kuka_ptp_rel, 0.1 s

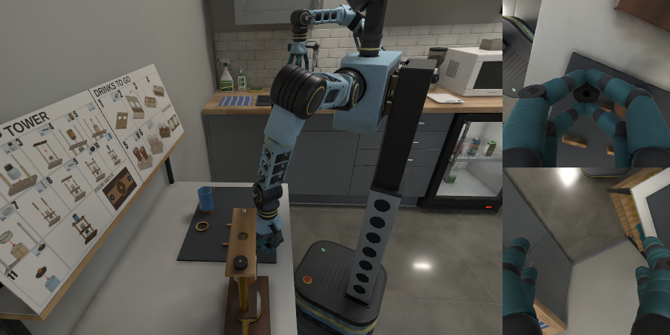R joints 149 43 -121 113 -48 88 147, 378 -160 478, 0 0 -100, 0 100 0, 112, tips 19 -66 131, 19 66 131, -19 66 131, -19 -66 131. L joints -1 109 -71 117 69 -18 -100, 168 489 62, 0 0 -100, 62 79 0, 0, tips 19 7 130, 19 -7 131, -19 -4 130, -19 2 130. Torso joints 783. Base. Camera -142 1022 719, 49 -71 -50, -84 -55 -3

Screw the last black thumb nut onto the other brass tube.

L: PTP_REL {A1 1.50, A2 4.67, A3 -0.39, A4 2.40, A5 8.65, A6 -0.13, A7 -0.60}
